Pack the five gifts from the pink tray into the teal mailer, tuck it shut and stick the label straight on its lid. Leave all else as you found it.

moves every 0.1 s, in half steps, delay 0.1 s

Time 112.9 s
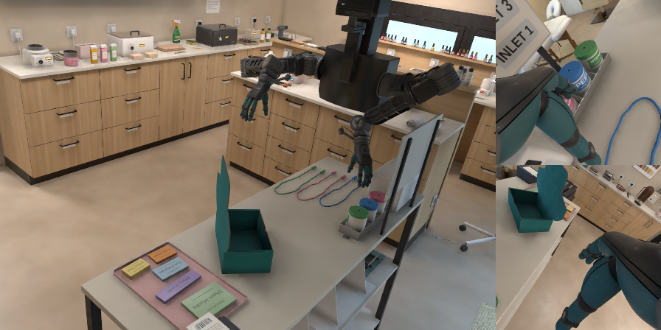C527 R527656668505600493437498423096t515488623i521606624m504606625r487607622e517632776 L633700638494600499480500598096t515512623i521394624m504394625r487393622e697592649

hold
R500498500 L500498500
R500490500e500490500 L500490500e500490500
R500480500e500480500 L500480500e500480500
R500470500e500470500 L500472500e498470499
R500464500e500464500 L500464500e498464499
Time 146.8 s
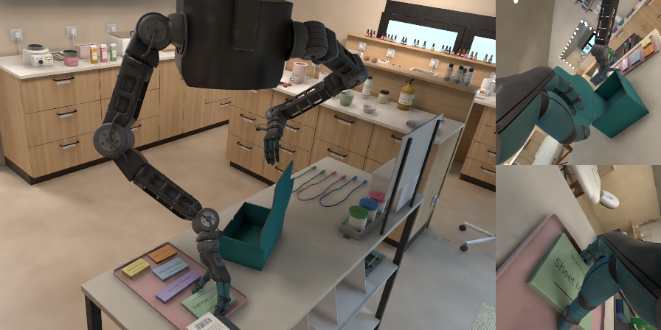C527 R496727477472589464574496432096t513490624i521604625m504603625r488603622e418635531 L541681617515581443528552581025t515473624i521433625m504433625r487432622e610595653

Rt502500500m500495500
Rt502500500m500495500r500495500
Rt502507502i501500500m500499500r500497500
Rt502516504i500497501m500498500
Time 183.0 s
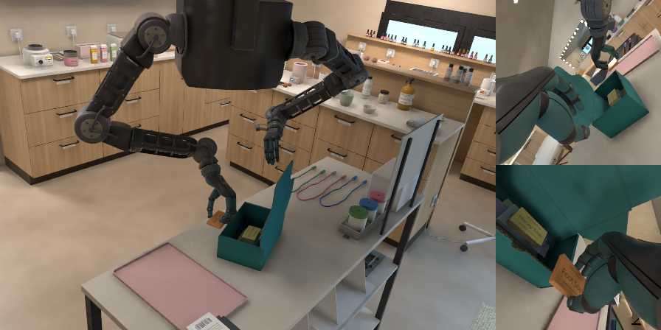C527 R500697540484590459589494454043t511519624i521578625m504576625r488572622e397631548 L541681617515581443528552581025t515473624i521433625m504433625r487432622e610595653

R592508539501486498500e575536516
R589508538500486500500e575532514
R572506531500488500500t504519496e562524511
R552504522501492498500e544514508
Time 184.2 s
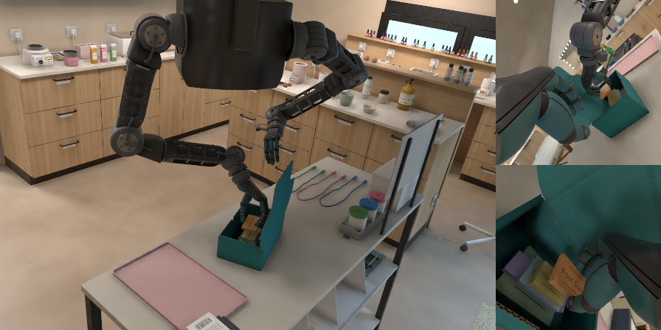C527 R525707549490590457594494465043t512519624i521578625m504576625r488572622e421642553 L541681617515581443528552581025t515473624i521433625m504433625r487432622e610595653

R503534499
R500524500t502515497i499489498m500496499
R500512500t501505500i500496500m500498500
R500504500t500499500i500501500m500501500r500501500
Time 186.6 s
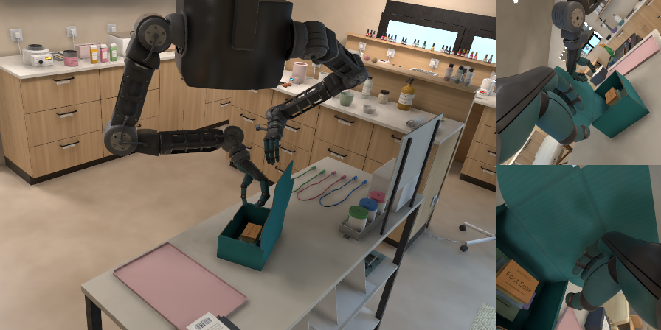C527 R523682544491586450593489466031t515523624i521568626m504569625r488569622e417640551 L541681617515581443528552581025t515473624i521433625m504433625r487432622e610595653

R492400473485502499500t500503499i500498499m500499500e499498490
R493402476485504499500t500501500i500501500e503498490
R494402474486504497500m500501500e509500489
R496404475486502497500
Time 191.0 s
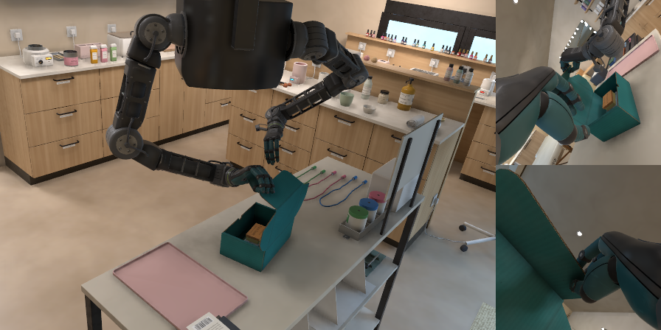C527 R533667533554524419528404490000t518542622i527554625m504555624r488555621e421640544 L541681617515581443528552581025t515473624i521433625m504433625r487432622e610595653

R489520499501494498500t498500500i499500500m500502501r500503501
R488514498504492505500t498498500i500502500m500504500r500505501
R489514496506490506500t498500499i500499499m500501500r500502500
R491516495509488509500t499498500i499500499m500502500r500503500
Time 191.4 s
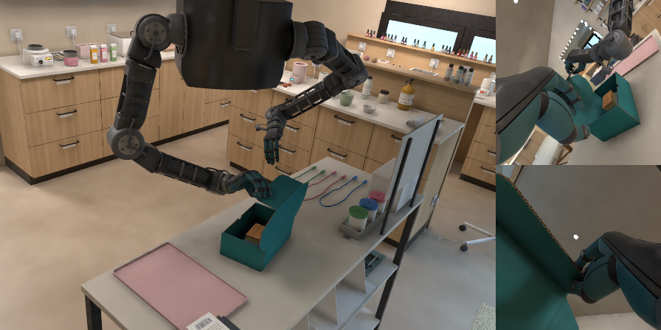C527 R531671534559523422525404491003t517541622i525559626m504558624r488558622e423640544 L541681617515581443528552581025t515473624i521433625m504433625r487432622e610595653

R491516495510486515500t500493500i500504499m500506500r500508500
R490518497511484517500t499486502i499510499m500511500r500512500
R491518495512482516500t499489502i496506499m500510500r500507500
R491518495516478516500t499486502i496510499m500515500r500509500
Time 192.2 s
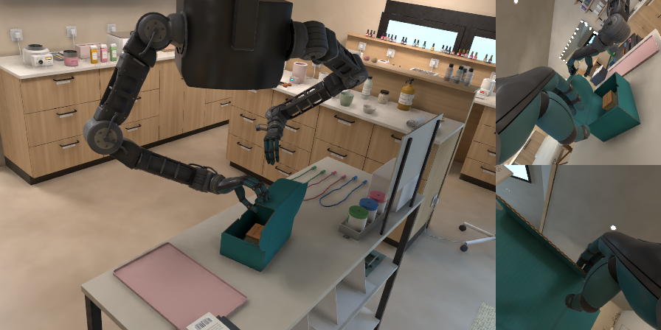C527 R528678534571549449547414482049t515519624i520583625m504583625r488577622e409632533 L541681617515581443528552581025t515473624i521433625m504433625r487432622e610595653

R493518492515476501500i498498500m500495501r500504500e494476458
R475490500511486501500i499496501m499493501 L505498496500506496500
R455460512t500502500i502499501m499499500r500499500 L507498492500514491500
R447440510502498501500t501509500i503496501m500499499 L509498487500522488500
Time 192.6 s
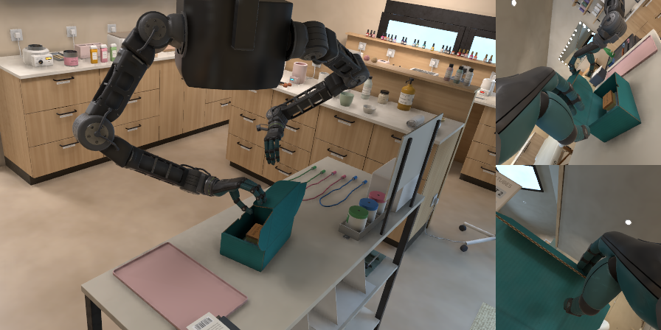C527 R524678535576554464551416481053t515515624i517583625m504583626r488582622e405627525 L542681616515580442532551580025t515473624i521433625m504433625r487432622e611594652

R448436499m500501499 L514498483500526484500
R439448473i501495500m500499499r500498500 L516496479499528481500
R430468457t500506499i501495500m500497500r500497500 L515496481499530481500
R453484456505500503500t500506499i500495500m500496500r500496500 L516496479499530481500
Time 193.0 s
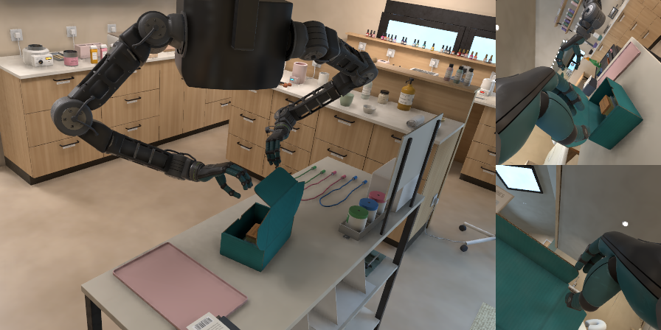C527 R511667533576555465552416481043t516523624i520579625m504583625r488579622e391616524 L544680612513578439553546571025t515473624i521433625m504433625r487432622e617591648

R486496467511498509500t500507499i500495500m500496500 L516496479499530481500
R503502465519496515500t499494501m500496500r500496500 L517496482501530482500
R503504458525494521500t499493501i500497500m500496500r500496500 L517496482501530482500
R507504454527494522500m500496500 L516496479501530482500
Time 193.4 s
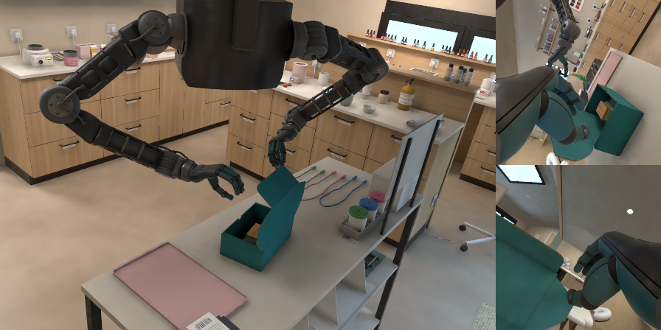C527 R507666525572564473559424474035t515525624i521574625m504578625r488575622e385608521 L548679608510576436574537557025t515473624i521433625m504433625r487432622e624586642

R516504459529494523500t500499500i500498500m500496500r500498500 L516496479501530482500
R526504462529492523500m500496500e513480468 L517496482499530481500
R529504464529492523500t501505499i500497499m500499500r500498500 L515496481498530483500
R532504463527492522500t501515497i500492498m500498499 L516496479500530484500
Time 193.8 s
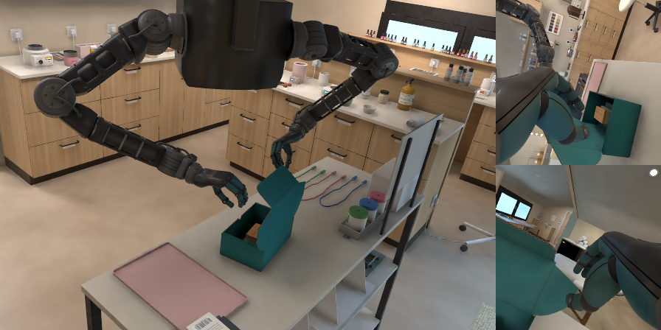C527 R511668517561579492572441463035t515522624i521571625m504573625r488572622e385602516 L551678604507575434589526538025t515473624i521433625m504433625r487432622e629579635

R533506465527494522500t500502500i500499500m500500501 L517496482501530482500
R534506464529494523500t500507499i500496500m500497500 L515496481499528481500
R534506464529492523500t499494502i500502502m500497501r500499500 L516496479499528481500
R532506463529492523500t500500501i500500501m500499500 L516496479501530482500
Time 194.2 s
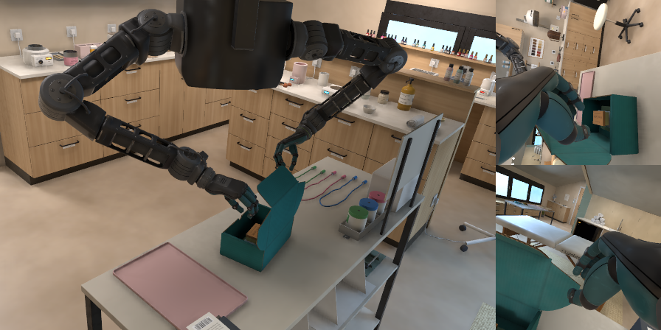C527 R518670510547588513582463457023t515531623i521567625m504571625r488570622e394597504 L554677600502574432598513517025t515473624i521433625m504433625r487432622e633573629

R534508464529494523500t500495501m500497500r500498500 L516496479501530482500
R532508463528494524500m500498500 L515496481501530482500
R531508465528494524500t500499500m500501500 L514496483501528482500
R526506469522496519500t500500501m500499500 L513496484499524486500
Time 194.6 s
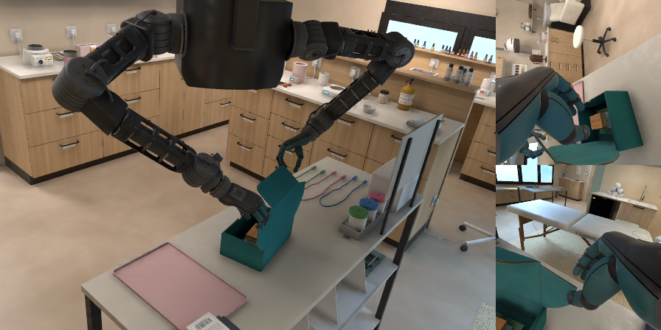C527 R524672503530589534589486457027t515526624i521568626m504568625r488569622e412582488 L557676595498574433600499495025t515473624i521433625m504433625r487432622e636566623

R519504478516496513500 L509496489499518490500
R508502490510498508500
L502500496501502498500
R499502502 L499500502
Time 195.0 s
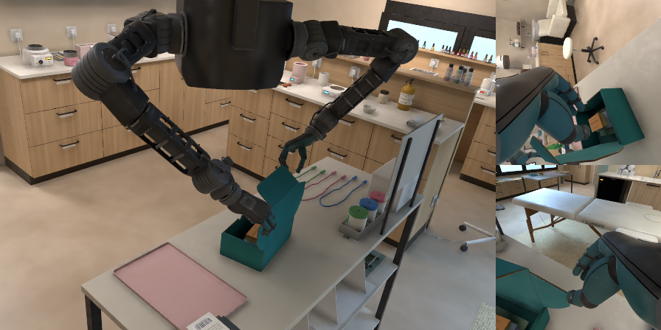C527 R527673499522587544591498458026t515526625i521568626m504568625r488568622e427572482 L559676593495574432598492485025t515473624i521433625m504433625r487432622e636562620

Rt500500499
R500500500 L504500497
R495500502499508502500 L521496487500508500500
R490500501501516503500 L543492476500516500500
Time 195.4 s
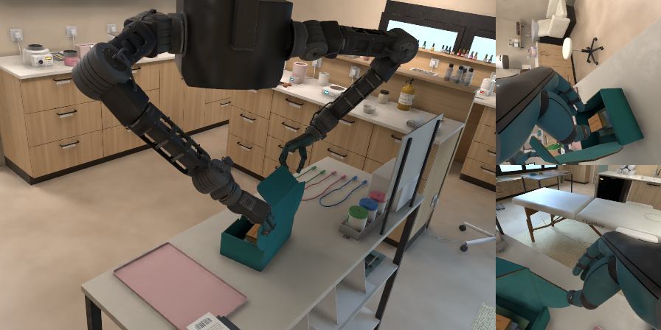C527 R526673499522587543590498457026t515527624i521568626m504568625r488568622e427572482 L560676593495574433598492484025t515473624i521433625m504433625r487432622e637562620

R489500503501520503500 L552492472499520497500
R489500503501518503500 L547492473499518497500
R494500503500510500500 L528496481500512500500
R498500499
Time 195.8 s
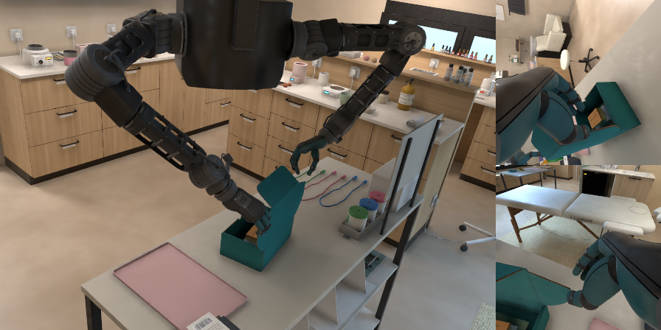C527 R524673499526588541584500446026t515527624i521568626m504567625r488568622e423573483 L569674587487574434595491471025t515473624i521433625m504433625r487432622e638554612

L500500500
R500500500
hold
hold
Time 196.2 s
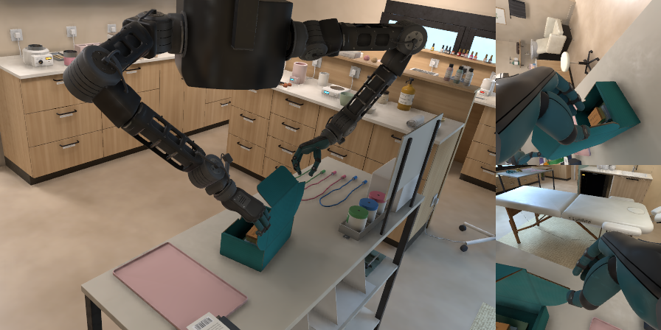C527 R524673499527588540584500445026t515527624i521568626m504567625r488568622e422574483 L570674587486574434595491470025t515473624i521433625m504433625r487432622e638553610

R508528514t500502500i500498500r500498500 L497518485t500497500m500501500r500501500
R516554525502502501500t500508499i500494499m500498500r500495500 L494536469t501492498i499503499m500502499r500504500
R517562532t500501500i500498500m500499500 L491542467t500496500i500501500m500501500
R514552524500502500500t501508498i500494498m500497499r500494500 L491538467t501490497i500505499m500503499r500504500
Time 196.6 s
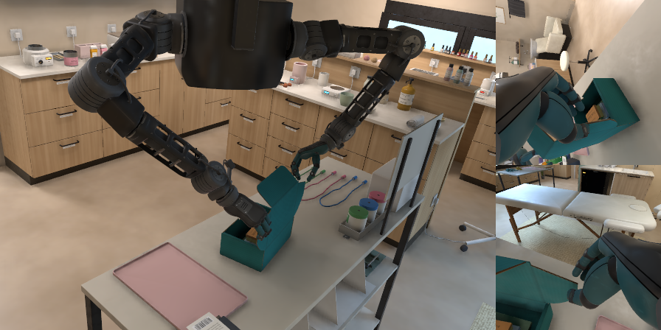C527 R526680503527587541583501445020t515531624i520564625m504567625r488565622e423580484 L569679583486574434595491470019t515469623i521435625m504434625r487435622e638557612

R507538520500508500500t500501501i501496500m500496500e504546514 L490530476502492501500t499504501i500507501m500504501r500505500
R500524516499518502500r500495500e490538515 L486520488501484503500i500503501r500505500
R491512516501528503500t499500501m500496501r500495500e474536518 L480510498500474504500i500503501m500504501r500505500
R485506515504534502500t499503500i500496500m500496500r499500500e465536522 L475504504500468504500t500503501i500505500m500505500r500505500
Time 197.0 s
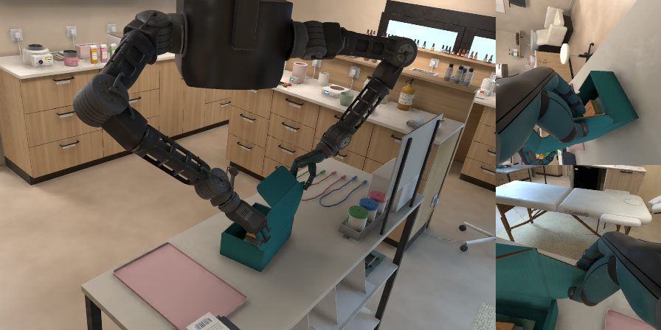C527 R528688507529588538578501437014t515532624i521560625m504563625r488560622e424590487 L566684578490574433597492478016t515470624i521439626m504438626r487441622e636567620

R482502515504536502500t500504500m500495500r500501500e469536524 L473500508500466504500i500506500m500506500r500505500
R483502518503538504500t500504500i500496500m500495500e474534522 L471500507500464504500i500506500m500506500r500505500
R487502520504538505500t500504500i500496500m500495500 L472502505499464506500i500506500m500506500r500505500
R487500520505538503500t500504500i500496500m500499500 L472500501499464506500t501495499i500503499m500501499r500501500
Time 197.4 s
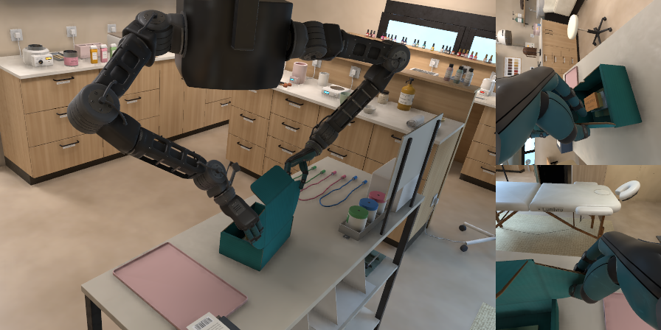C527 R525688510537588531558504418006t515536624i521556625m504557626r488561622e418598492 L561685579505574433600497504013t515474625i521446626m504445626r487446622e634572626

R490500522506536501500t500499500i500496500m500501499 L472500496497466505500t502484496i499507497m500502498r501502499
R492502523506536501500t501506498i499498499m500496498r500497499 L471500495497466505500t503473492i499512494m500504497r501504498e475538537
R494502524506538501500t502516494i499493497m500492497r500495498 L472502494497464505500t503469488i499510493m500506496
R495502525506538501500t504526489i499488494m501490496r501494498e511534522 L474502490497464505500t502473490m500505498
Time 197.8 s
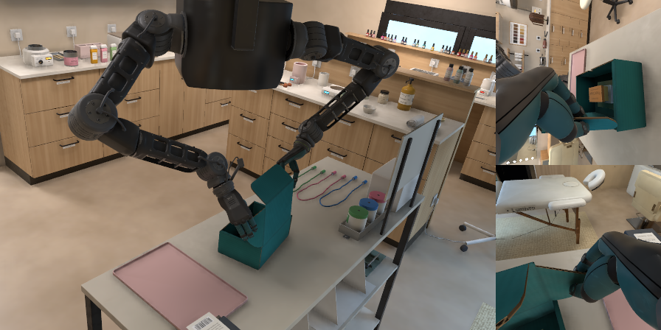C527 R522688513543587523533508406002t514538624i521552625m504557625r487562622e415605497 L556685579519573435596501529000t516468624i520455623m504449623r487447622e629580635

R498502529508538502500t504526488i499488494m501490496e516534520 L474502490496464507500t502473490i499512493m501506499
R502502526507538499500i499488494e520538522 L475500486496466507500t502476491i500516493r501504498
R502502526507538499500 L476500485494466506500t502478491i500517492m501507497
R503500524507538499500i499487494 L477502483494464506500i498517491
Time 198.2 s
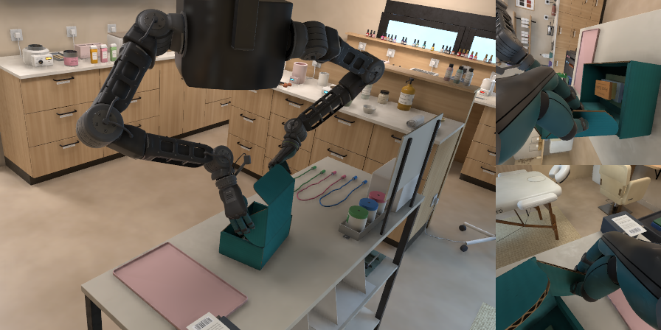C527 R522688518548587514505513401000t515540623i521551624m505556625r488560621e418613502 L551685577532573440584506553000t516464623i521452624m505450624r488449621e621589644

R506500526507536499500 L478502481495464504500t501477490r500502499
R507500524505536498500 L479502479495466504500
R508500523504538497500e534536530 L481502476494466503500
R511500522503538499500e536536534 L483502477496464503500
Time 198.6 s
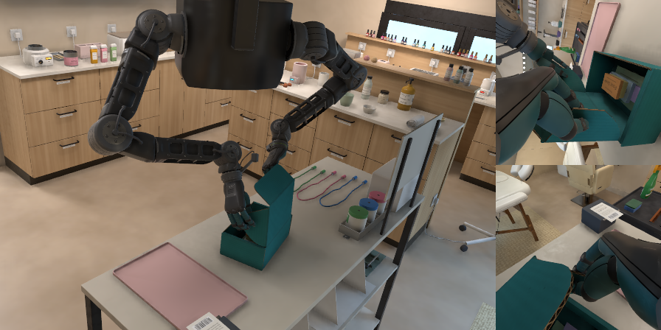C527 R522688522551586504478517404000t515540623i522551624m505556625r488559621e422621508 L547685573545572448567511573000t517464623i521452624m505451624r488450620e609598653

R513498521501538498500e530546553 L484500475497462501500
R512498520501536498500e518554571 L485502478498464499500
R503504520499528490500e498544570 L483508486494474494500
R493510517492518482500e476530560 L481516494491484488500
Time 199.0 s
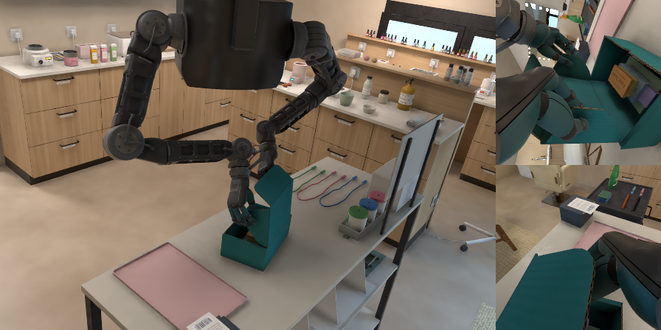C527 R524688525551585490453518413000t515540623i522552624m505555625r488558621e428631519 L544685569558571460545513588000t517464623i521451625m505451623r488451620e593606659

R481518517488510475500e457518554 L475526504486492481500
R475524516489504471500e443510549 L473536512482498474500
R473530515491502467500e441504545 L474542513482502470500t501478491i498519490r500501500
R473532515492500468500e444502547 L477546513481502469500
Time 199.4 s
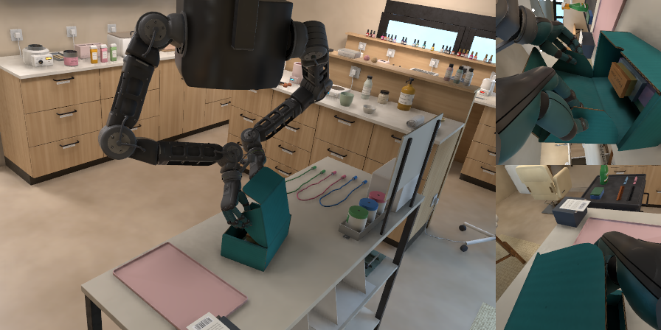C527 R520693528565573480451521416000t515540623i522552624m505555625r488558621e420635531 L539689571570557457542516589000t516463623i521451625m505451623r488451620e580613659

R479530513493498471500e448504561 L484546509481502472500
R487526511494498474500e450508596 L489544508484502475500
R489522508494496481500t502516494i498491496m500494497r500499500e453506614 L493536505488502480500
R486514504493492492500t501504499i499498499m500498499e467498576 L496522503
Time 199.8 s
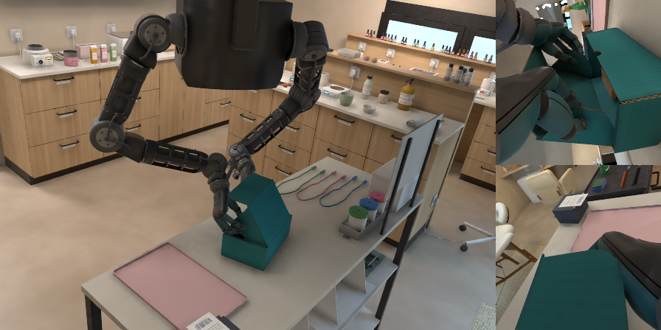C527 R517698530578558477455526414000t515540623i522552624m505556626r488558621e409636545 L535697573580535451546518587000t516463623i520451625m505451623r488450621e569622654

R490504497493486501500t500499500i500502500m500501500r500502500e478492524 Lr501502499
R495496493491484504500t500497500i501504500m500504500r500504500 L503506495499502502500
R489492494490484506500t501500500i501500500m500501500r500501500
R484490496490484506500t501498500i500501500m500502500r500502500 L505504498500502500500
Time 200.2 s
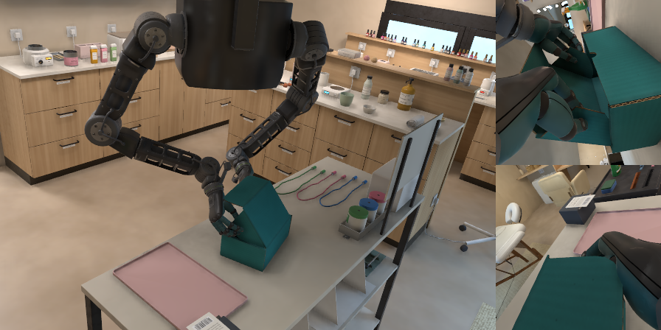C527 R515699530580557480463520409004t515538624i523555625m504559626r488560621e403635554 L534698573580532450547518587000t516464623i520452625m505451623r488450621e567624652

R477484496491486504500t500492500i500508500m500507500r500508500
R456470501495492502500t500490500i499510500r500506500 L503502499
R442458507495496502500t500491500
R450458509485498506500t500493500i499505501m500503500r499501500
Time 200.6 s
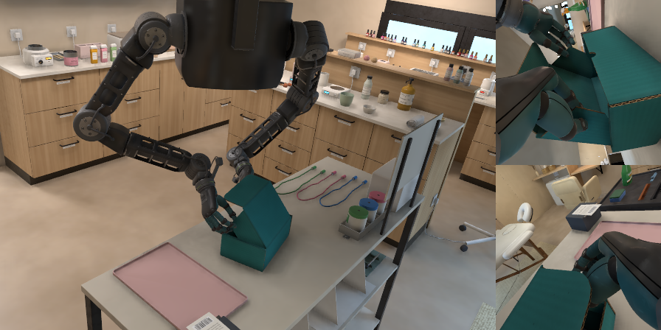C527 R507694530580558484471514405020t515529624i522563625m504565626r488566621e396631552 L534698573580532450547518586000t516464623i520452624m505451623r488450621e567624652

R467462507476498510500t500497500e478482499
R479468505468498512500t500499500i499502500
R484470500465498513500t500501500
R486472504465500513500
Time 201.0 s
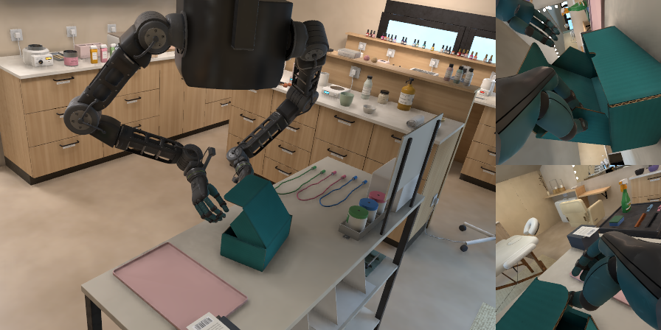C527 R500686531575561474472493404027t515525624i521566625m504567626r487567621e389626552 L534698573580532450547518586000t516464623i520452624m505451623r488450621e567624652

R485472503464500512500i500501500m500501499r500501500 Lt502479492m500506497
R486476504464498512500
R487478507463498514500t500499500i500502500r500502500
R487482511465500515500m500501500
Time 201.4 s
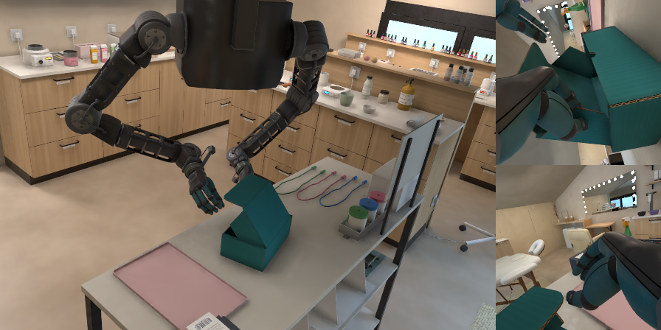C527 R497680531569559459475466409027t515526624i521567625m504568625r487568621e389626554 L534698573580532450547518587000t516464623i520452624m505451623r488450621e567624652

R488486514465500513500m500501500
R489490517464500512500
R489494519464498512500t500499500i500501500m500502500r500501500
R491500525465498515500
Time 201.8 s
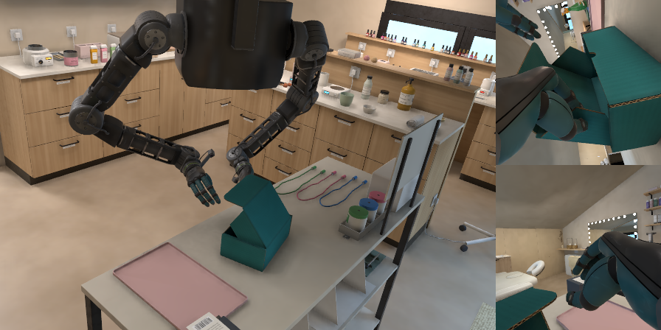C527 R494677534564553444480440422029t515525624i521569625m504569625r487569621e390627556 L534698573580532450547518587000t515464623i520452624m505451623r488450621e567624652

R493502526465500515500t500498500i500502500r500502500
R494506528465500513500
R494508531465498513500t500498500m500501500
R497508530465498515500
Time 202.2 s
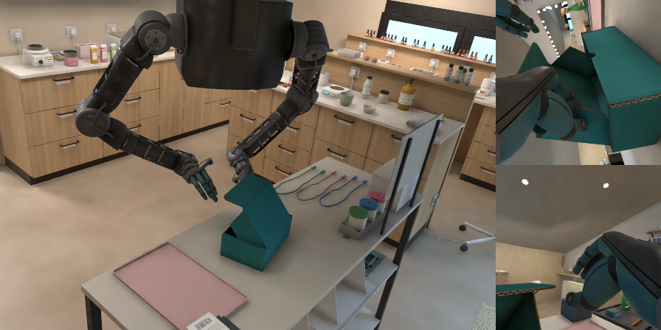C527 R492677540559543431488421440032t515523624i521571625m504570625r487571621e394630559 L534698573580532450547518587000t515464623i520452624m505451623r488450621e567624652

R501506528463498514500i500501500m500501500r500501500
R508506527464498512500
R514508528465498513500 Lt503479492i498519490
R519508528465500515500
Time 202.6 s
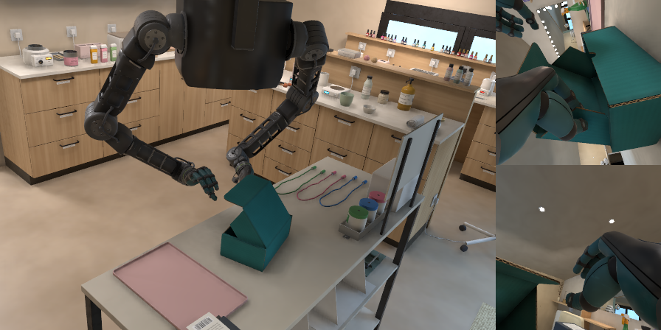C527 R493678546556528422498407464034t515523624i521572625m504571625r487572621e399633562 L534698573580532450547518587000t515464623i520452624m505451623r488450621e567624652

R521506528465500515500t500499500i500501500m500501500r500501500
R524506527465498513500
R521506523471498511500
R511504513483500506500
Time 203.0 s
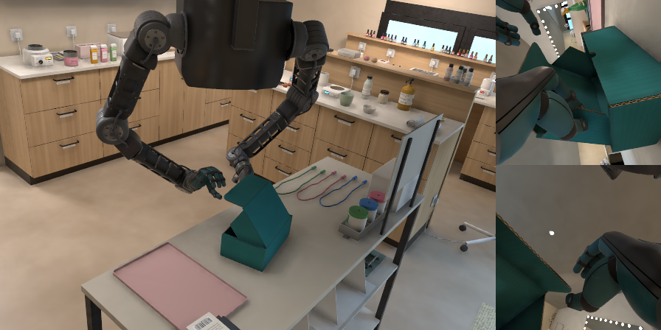C527 R497679552555513417508401490035t515522624i521572625m504572625r487573621e407637564 L534698573580532450547518587000t516464623i521453624m505451623r488450621e567624652

hold
hold
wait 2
R521500487503494506500t500501500r500498500
R541502475507490513500t501506500i500497500m500498500r500495500
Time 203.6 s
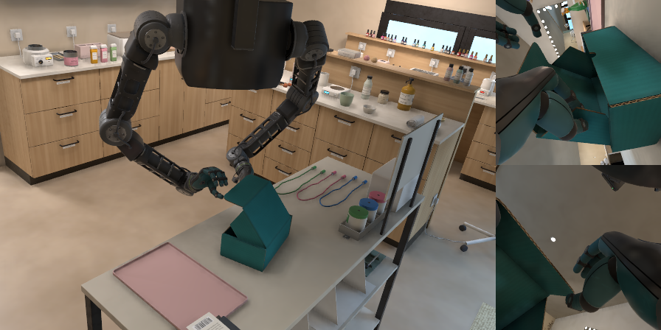C527 R498679553554510416510401494036t515522624i521573625m504572625r487573621e409638565 L534698573580532450547518587000t516465624i521453624m505451623r488450621e567624652

R548502471504492509500t500504500i500496500m500496500r500496500
R538502480t500504500i500496500m500495500r500496500
R522502489t500503500i500496500m500495500r500496500
Ri500496500m500496500
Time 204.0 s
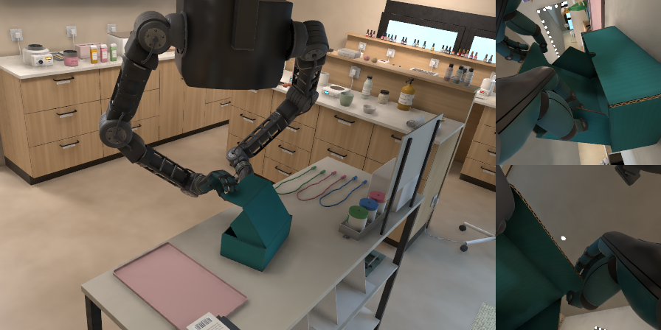C527 R507680548558516420516402492028t515526624i521569625m504569625r487568621e411639561 L534698573580532450547518587000t516465624i521453624m505451623r488450621e567624652

R500500500i500499500m500499500
Rt501512497i500494499m500497499r500496500 Lt504478492i498519489r500503498
Rt500503500i500496500m500496500r500496500
Rt499501501r500495500
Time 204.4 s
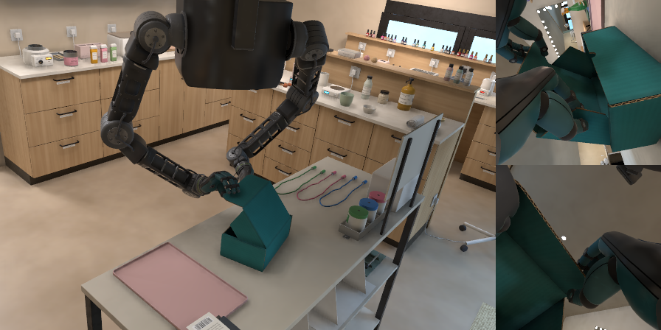C527 R508680548558516420516402492019t516531624i521565625m504565625r487564621e411639561 L534698573580532450547518587000t516465624i521453624m505451623r488450620e567624652

Rt499499502i500497501m500496501r500495500
Rt500502500i500496500m500496500r500495500
Rt500505500i500495500m500495500r500495500
Rt500505500i500495500m500495500r500495500
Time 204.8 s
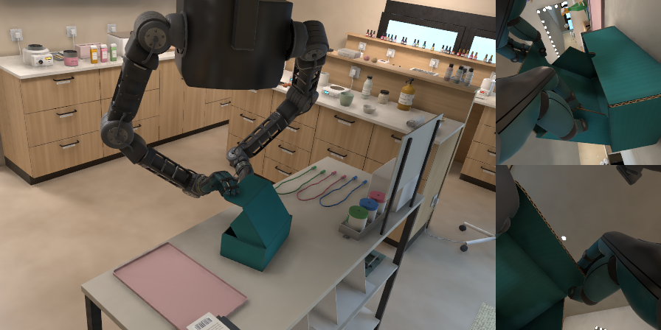C527 R508680548558516420516402492012t515533624i521560625m504560625r487558621e411639561 L534698573580532450547518587000t516465624i520453624m505451623r488450620e567624652

Ri500495500m500495500r500495500
Rt500504500i500494500m500495500r500496500
Rt500505500i500494500m500495500
Rt500506498i500496498m500499499r500496500
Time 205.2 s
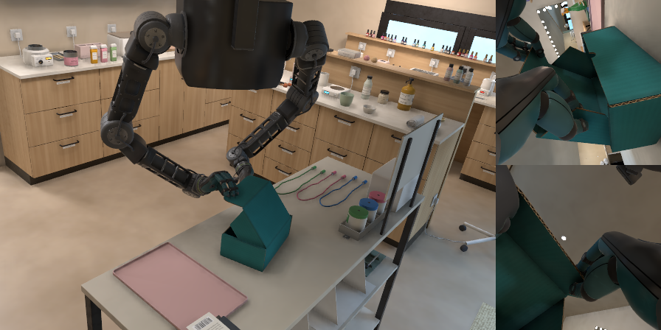C527 R508680548558516420516402492002t515538625i521555626m504554626r487552622e411639561 L534698573580532450547518587000t516465624i520453624m505451623r488450620e567624652

Rt502518492i499490495m500496497
Rt504530485i498484491m500493495
Rt504533483i498482491m500492496r502494498
Rr502493497
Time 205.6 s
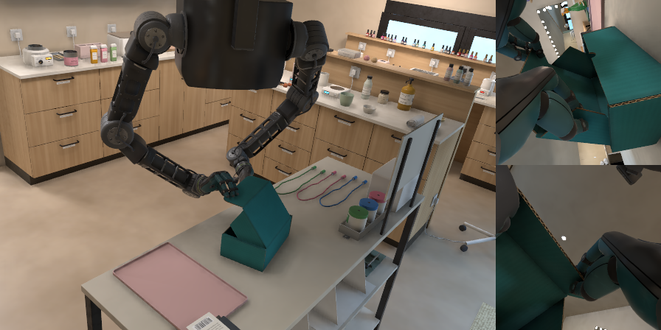C527 R508680548558516420516402492000t515540624i520553625m504552625r487550622e411639561 L534698573580532450547518587000t516465624i520453624m505451623r488450620e567624652

hold
Rr501494497
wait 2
R505500498498500492500 L501502503503504499500t502489496i500510495m500503498r500501500
R509502496494500485500 L500502509506506497500t501500500i500501500m500501500r500501500
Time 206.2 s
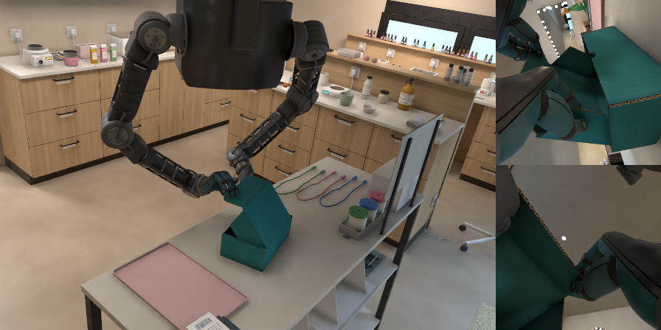C527 R508680547557515420516402493000t516540624i521552625m503552624r487549622e411639561 L534698573580532450547518587000t516465624i520453624m505451623r488450620e567624652

R512502495492500482500 L497500514509510496500t500502500i499498500m500498500r500498500
R511502497494498483500 L495498518511512497500i498498500m500499500
R508500498497500489500 L494496519509514496500t501501500i499496500m500497500r500497500
L488494521509514496500t501499500i500499500m500499500r500499500
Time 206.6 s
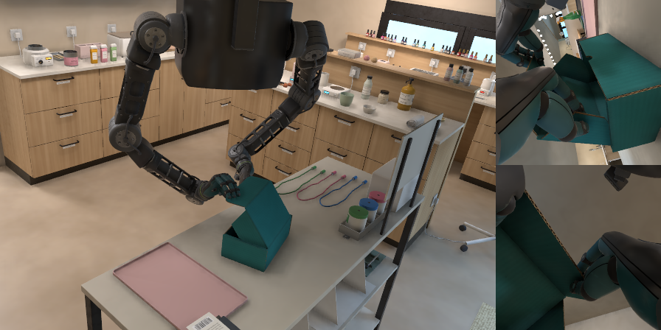C527 R510680547559504419505400498000t515540624i521552625m503552625r487550622e418641561 L534698575578533447552511585002t515468624i520452624m505450623r488449620e569622654

L475488529506510497500t500507500i500486501m500487501r500488500
L467480539504506500500t499503500m500490500r500489501
Rt503531484r502492496 L498474549508500511500t499505500i500484500m500485501r500490501
L544470554513496523500i501492500m499492501r500493501
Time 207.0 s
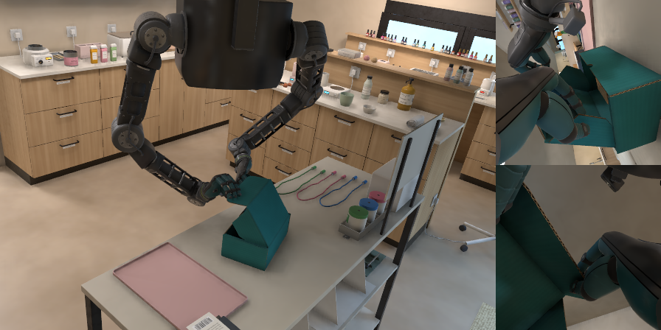C527 R510680546559503419503400498000t516540624i521552625m503552625r487550622e420641561 L529695581575535443559506581017t515472624i520440625m505440624r488439621e571618657

L572470544514494528500t500504500i501494500m499494501r500494500
R501502498 L574472527517494532500i500505499e605442501
R498502495500500500500r501495497 L567478503518494533500i499516498e607454479
L562482482518492533500i498525498e596460471
